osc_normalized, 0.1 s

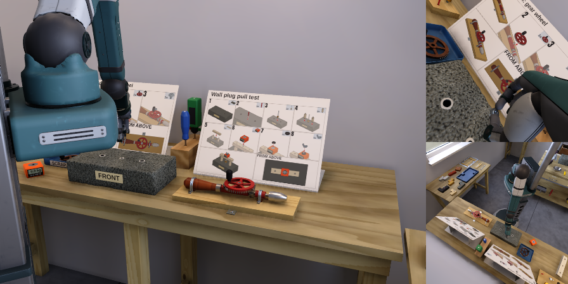R 274 480 121, 0 0 -100, 44 90 0, 4, tips 18 33 106, 18 60 107, 6 44 65. Base. Camera -22 -838 557, 41 86 -32, 90 -43 0

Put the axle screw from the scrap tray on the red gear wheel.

[0.085, -0.119, 0.004, 0.017, -0.001, -0.074, 1.00, 0.000, 0.000, 0.000, 0.000, 0.000, 0.000, 0.000, 0.000, 0.000, 0.000, 0.000, 0.000]
